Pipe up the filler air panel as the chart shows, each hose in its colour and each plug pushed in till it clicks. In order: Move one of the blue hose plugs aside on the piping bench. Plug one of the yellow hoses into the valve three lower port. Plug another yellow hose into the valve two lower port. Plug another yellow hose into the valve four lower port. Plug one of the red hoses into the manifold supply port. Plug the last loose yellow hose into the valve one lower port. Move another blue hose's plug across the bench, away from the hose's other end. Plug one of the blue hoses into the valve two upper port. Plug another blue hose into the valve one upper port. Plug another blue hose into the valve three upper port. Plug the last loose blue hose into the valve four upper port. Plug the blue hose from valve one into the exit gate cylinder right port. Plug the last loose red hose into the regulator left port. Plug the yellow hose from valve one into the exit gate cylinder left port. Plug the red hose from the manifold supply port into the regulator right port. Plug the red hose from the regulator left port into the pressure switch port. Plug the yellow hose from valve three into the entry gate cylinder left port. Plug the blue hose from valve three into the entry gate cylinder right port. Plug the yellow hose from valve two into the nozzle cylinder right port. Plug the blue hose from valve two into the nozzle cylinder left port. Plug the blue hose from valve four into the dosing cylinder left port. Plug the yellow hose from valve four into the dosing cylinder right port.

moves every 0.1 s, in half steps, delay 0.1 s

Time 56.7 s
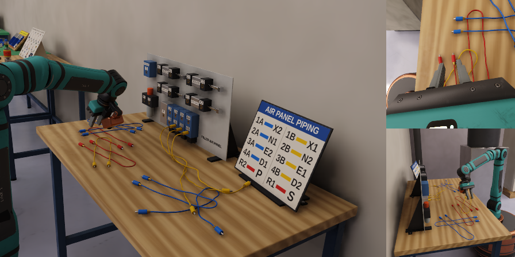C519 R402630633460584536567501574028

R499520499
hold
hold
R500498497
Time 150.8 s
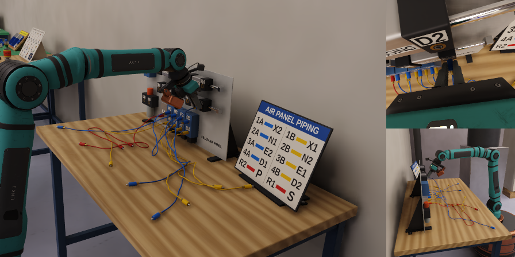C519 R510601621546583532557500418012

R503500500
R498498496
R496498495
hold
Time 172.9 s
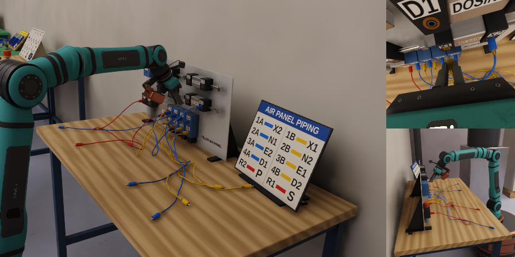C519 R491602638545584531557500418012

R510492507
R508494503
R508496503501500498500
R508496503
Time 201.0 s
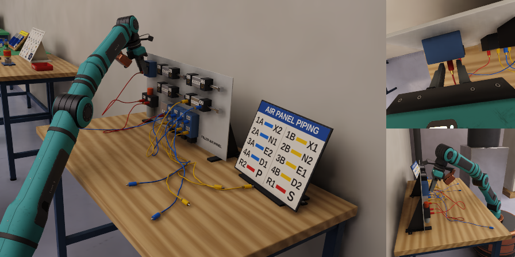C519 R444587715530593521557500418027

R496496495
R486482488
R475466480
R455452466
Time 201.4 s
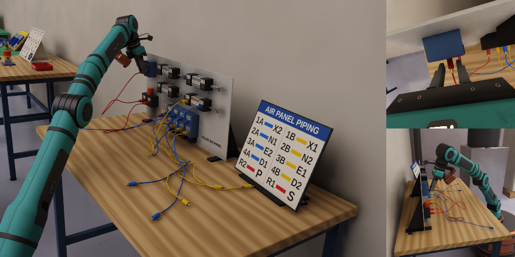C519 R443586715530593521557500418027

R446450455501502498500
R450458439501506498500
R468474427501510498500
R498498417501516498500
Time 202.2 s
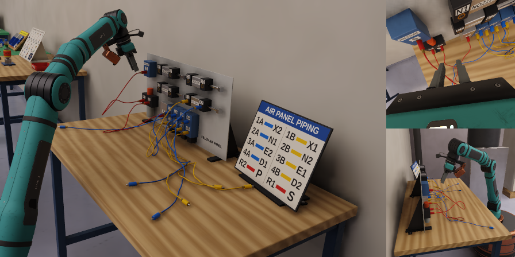C519 R438581688535592517543500410027

R543530370502532496500
R542530371501532496500
R542530370501532496500
R542530371501530496500
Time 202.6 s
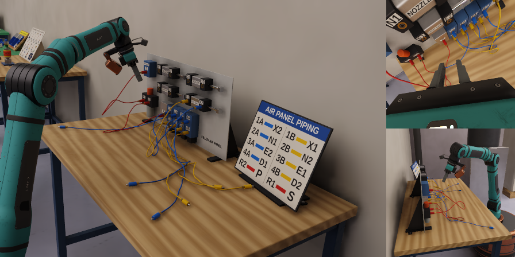C519 R447587664540591510524500403027

R542530370501530496500
R543530371498530498500
R542530372498532498500
R544530373498532496500
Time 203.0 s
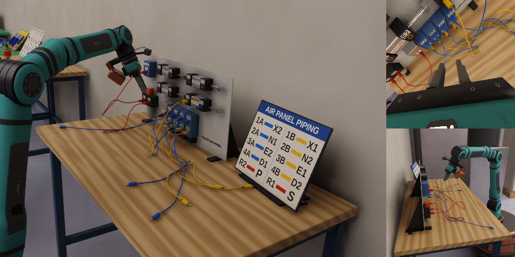C519 R455594641543590503505500400027

R543530371500532496500
R544530371500532496500
R544530370500532496500
R544530371498530496500
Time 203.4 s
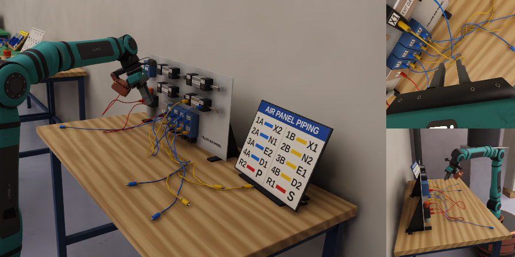C519 R463600617545589494485501401027

R544530372497530496500
R542530373497532497500
R543532372497532497500
R543530371499532496500
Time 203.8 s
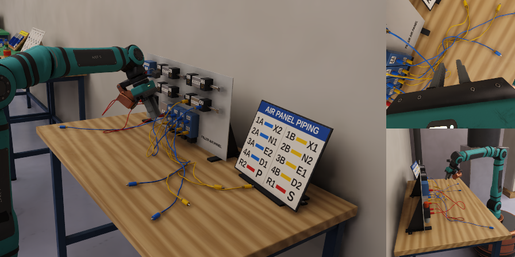C519 R472607594545588484465500406027

R543530371499530496500
R545530372498532496500
R544532371496532497500
R544530373495532496500
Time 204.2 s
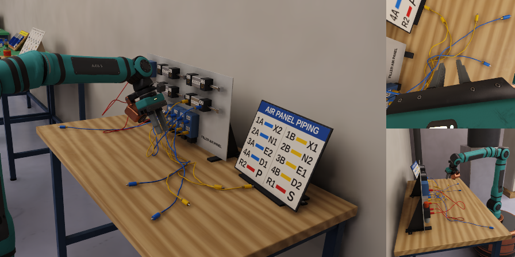C519 R479612573543587476450501414027

R544530373495530496500
R544530374496530495500
R545530374497530497500
R544530378497530497500
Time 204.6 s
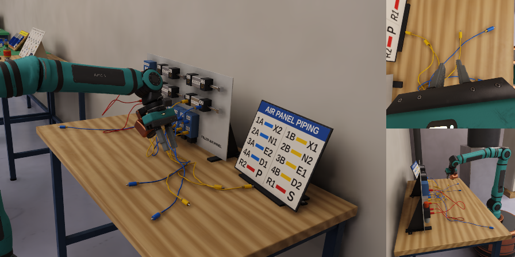C519 R488619547538585465432500427027

R539532386496528499500
R533544405496524499500
R525556427497518497500
R516560457498512499500
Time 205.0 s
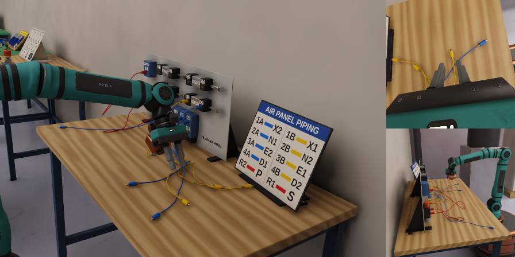C519 R495627527532584457420500440027

R507550480
R501530496
hold
R498500499
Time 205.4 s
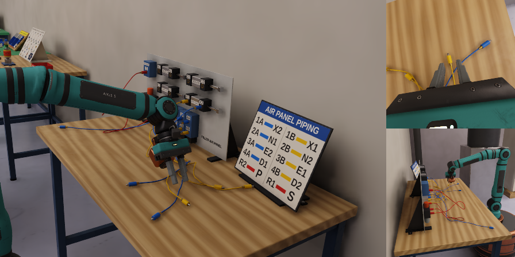C519 R497636523531584456418500443027

hold
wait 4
R497498500
hold
hold
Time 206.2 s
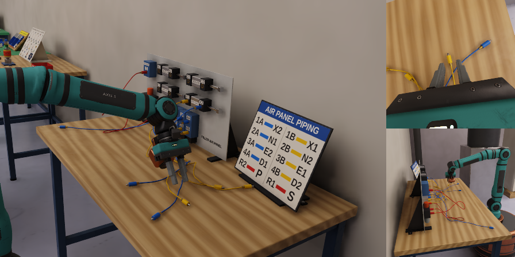C519 R497636523531584456418500443027

hold
R507516493500496500500
R515536486498492499500
R521556481498490499500
R520562483500492500500
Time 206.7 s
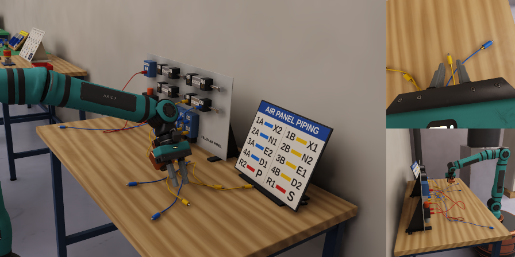C519 R497638522532584456419500442027

R515554486
R507542491
R501522496
hold
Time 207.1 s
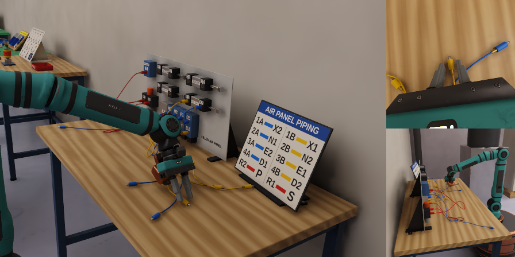C519 R501649519533584457421499438027

hold
hold
R498498499501500498472
hold
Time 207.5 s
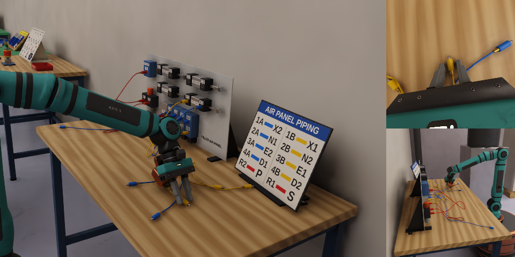C519 R501651519533584457421500438027

hold
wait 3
R484484495
R468466492
R447446486
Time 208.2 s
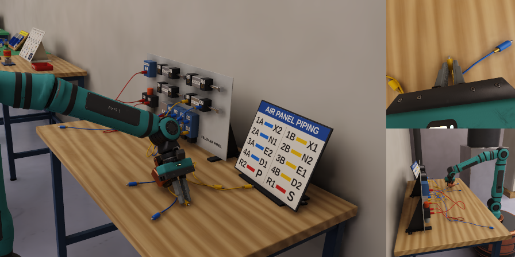C519 R501650519534584457421500438012

R438434485
R431428484499498502500
R427426489
R425430501500494500500
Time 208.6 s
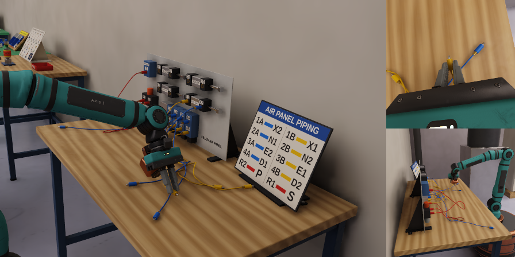C519 R490639516534584458422501438012

R421436516500490500500
R422444532500486500500
R424452543500484500500
R425456551500482500500
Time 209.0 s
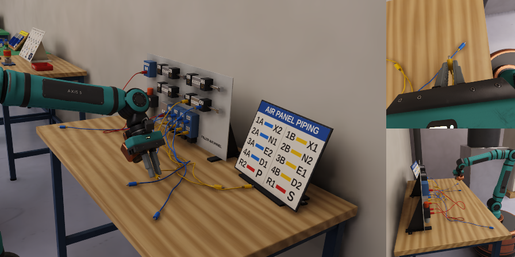C519 R476627519537584460426500433012

R425458553500480500500
R425458555500480503500
R427460557501480501500
R428460557501480502500
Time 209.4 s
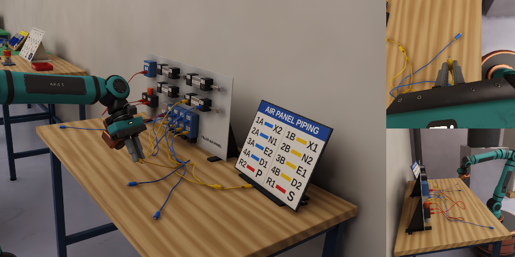C519 R462619528542583464434500425012

R427460557500480500500
R427458556500480500500
R427460557501480502500
R430462561501480502500
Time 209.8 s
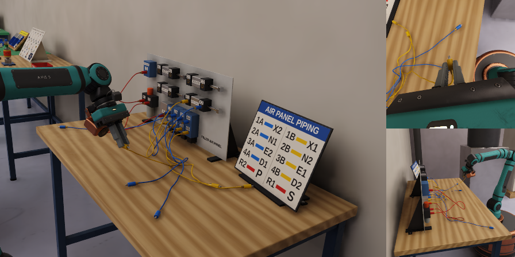C519 R449612539546583469444500417012

R438462567501478502500
R450466577500476500500
R461470584500474500500
R473474591500474500500
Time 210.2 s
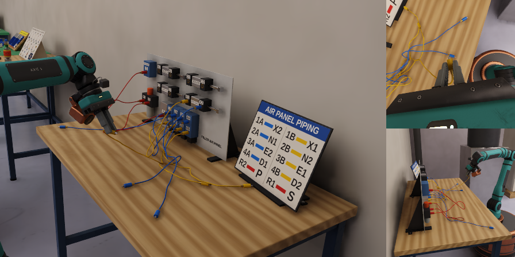C519 R437605551549584476457500410012

R482476595501472502500
R488476597501472502500
R490478596500472500500
R487478595500472500500
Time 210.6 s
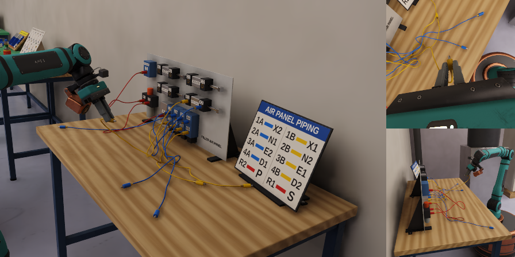C519 R434601568552584485473500404012

R487478593502472500500
R487478592502474500500
R487478593502474500500
R488478594500472500500
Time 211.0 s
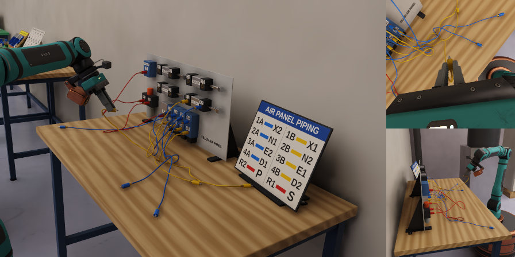C519 R431597586554584494490500401012

R488478593500472500500
R488478592500472500500
R489476592502472500500
R489476591502472500500
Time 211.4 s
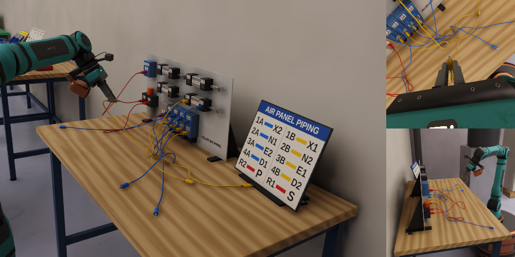C519 R429593604554584503507499400012

R489478591502474500500
R494480596502474498500
R502484600500474498500
R515488607500474500500
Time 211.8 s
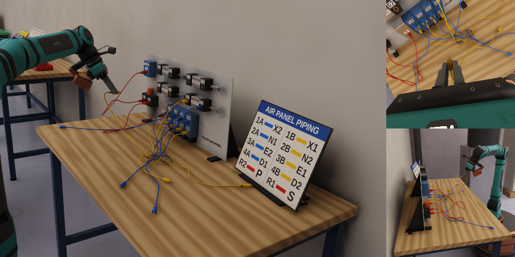C519 R428590619553584512522500402012

R526492610500478500500
R537498614502480501500
R543500613503480499500
R546502614503480499500
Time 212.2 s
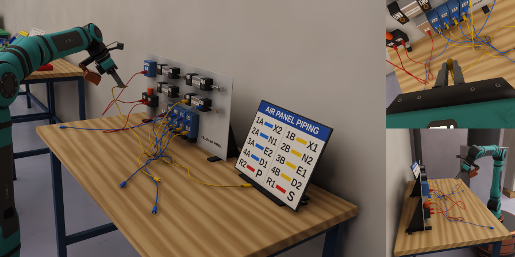C519 R432588642550584520538499408012

R545502615503480499500
R545502613501482498500
R546504610501482498500
R545510599501484498500
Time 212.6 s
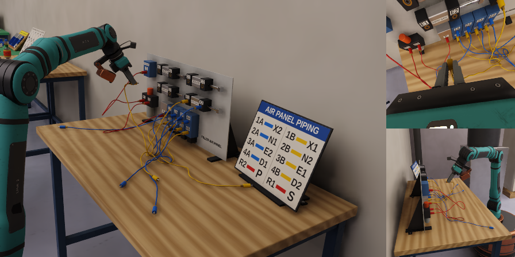C519 R441589664547584526549500413012

R543522587503488499500
R544542564503492499500
R545558547
R539558529
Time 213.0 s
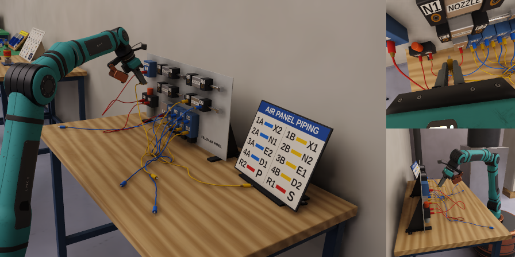C519 R448593680545584530556499417012

R528546519
R514524507
hold
hold
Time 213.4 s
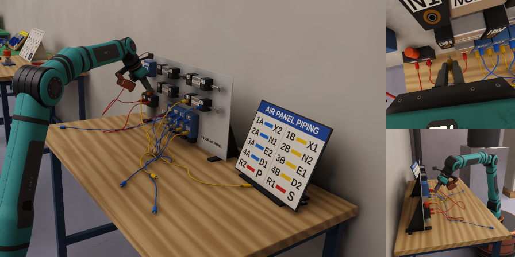C519 R455603686545584531557500418012

hold
hold
R499498497
R501496496
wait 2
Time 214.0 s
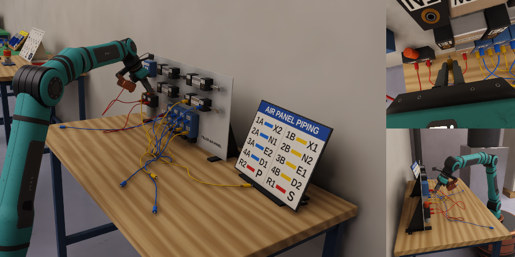C519 R456604686545584531557500418012

hold
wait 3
R503490499501500498500
R508484503
R513484506501500498500
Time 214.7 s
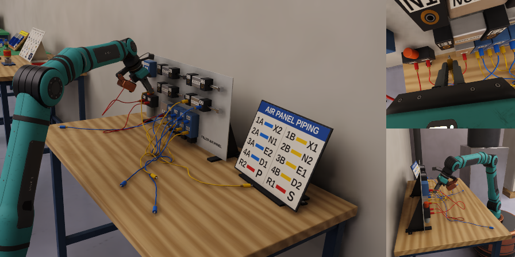C519 R456604686545584531557500418012

R512488508
R510492507
R507492505
R508494503
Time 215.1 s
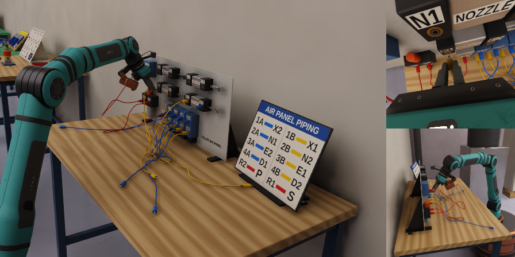C519 R458602688546583531557500418012

R508496503
R509498504
R508498506
R511498505501500498500
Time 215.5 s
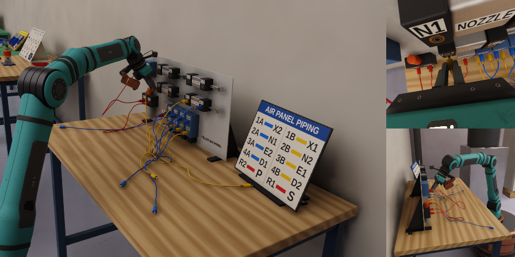C519 R460601689545583531557500418012

R513500506
R514500507
R516500509
hold
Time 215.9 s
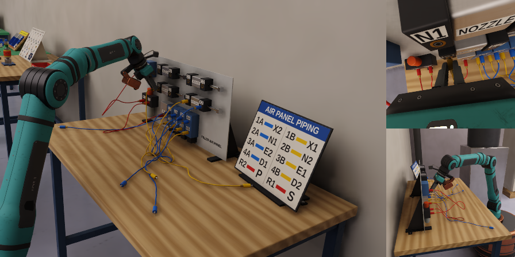C519 R460601690545584531557500418012

hold
R501498498
R496498495
hold
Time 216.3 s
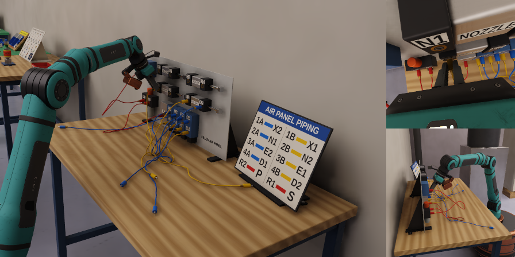C519 R461601690545584531557500418012

R496496495
hold
hold
R498496496500500500516
hold
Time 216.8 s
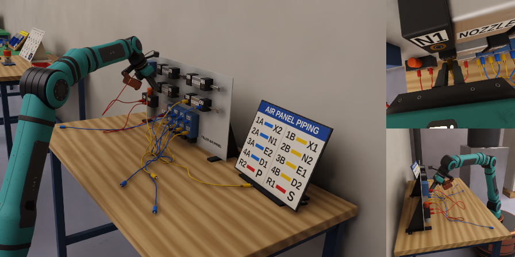C519 R461601690546583532557500418012

hold
R498496496
R493488493
R483474486
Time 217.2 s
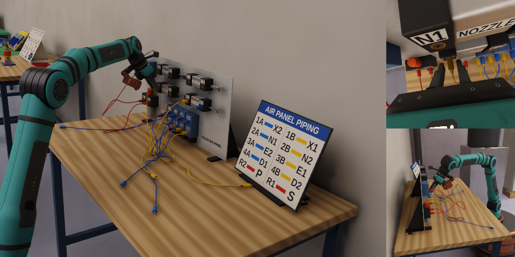C519 R461601690546583532557500418028

R465458473
R449448462
R442452450500506500500
R450464438500514500500
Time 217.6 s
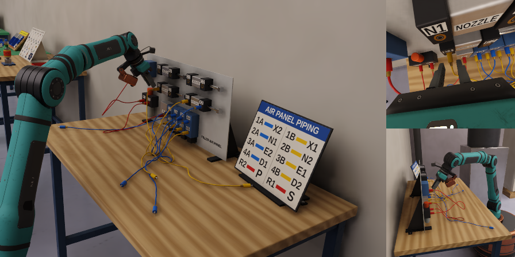C519 R457597687546583532557500418028

R467486429499526502500
R484504418500536500500
R495518406500548500500
R499524396500556500500
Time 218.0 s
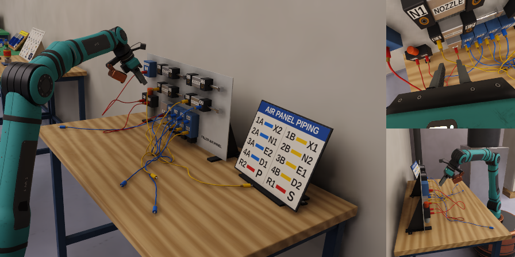C519 R449592674550583525545500411028

R498526389499560502500
R500528385499562502500
R501528384500562502500
R502528386498562500500
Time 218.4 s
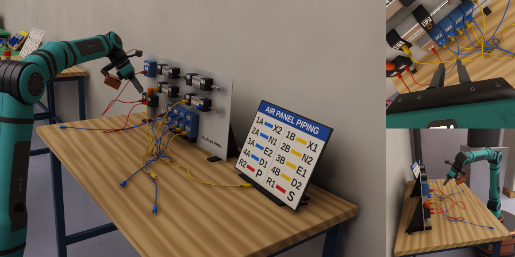C519 R449597655555583506510501401028

R500526386498562500500
R499528386498562500500
R500526384500562502500
R499528385501562502500
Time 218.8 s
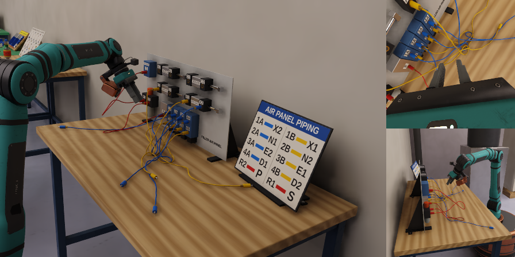C519 R449603634554583484471501404028

R498528386499562503500
R500528385498562501500
R498528386498562501500
R498526385500562500500
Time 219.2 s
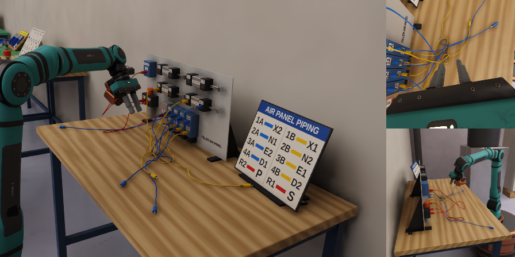C519 R449609613543583465437501423028

R498526385500562500500
R500528386499562502500
R499528386501562503500
R499528386501562503500
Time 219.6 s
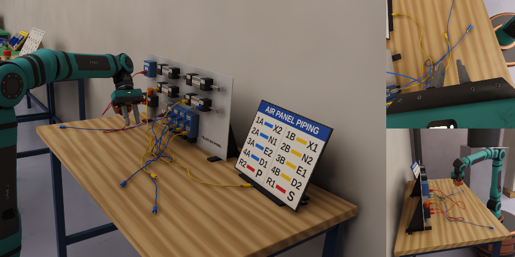C519 R449614592526583452412501453028

R499526385500562500500
R500528387500562500500
R500528390500560500500
R499526396500558500500
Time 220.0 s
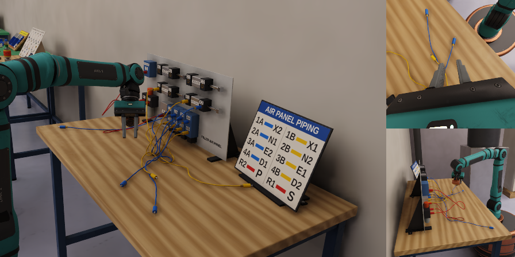C519 R449620571505584445400500491028

R499534408500550500500
R498548426500540500500
R499558449500526500500
R499556471500514500500
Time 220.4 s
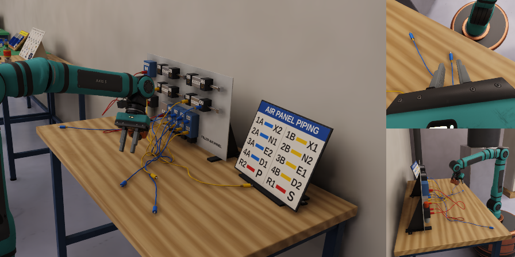C519 R449627554487584447403500525028

R498540488
R499520496
hold
hold
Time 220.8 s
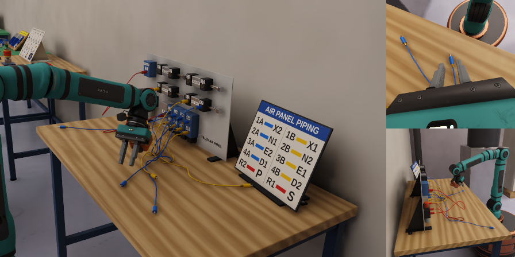C519 R449636550483584448405500531028

hold
R497518490
R495538483
R493558477
R493562477
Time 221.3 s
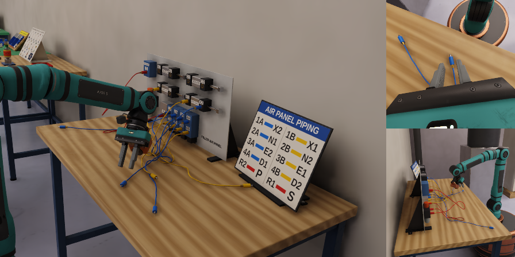C519 R449639549483584448405500531028

R495554483
R496540489
R498522494
hold
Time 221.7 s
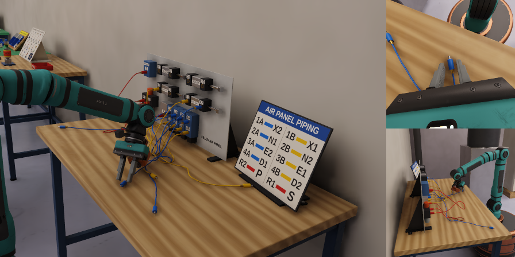C519 R448649546483584448405500531028

hold
hold
R497498499500500500471
hold
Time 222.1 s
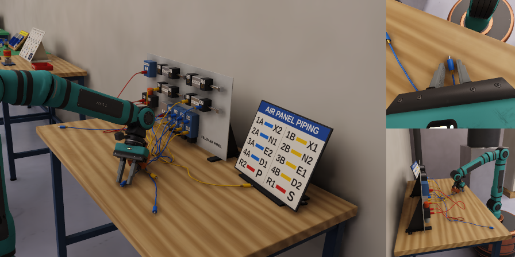C519 R448651546484584448405500530028

hold
hold
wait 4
R500500500
hold
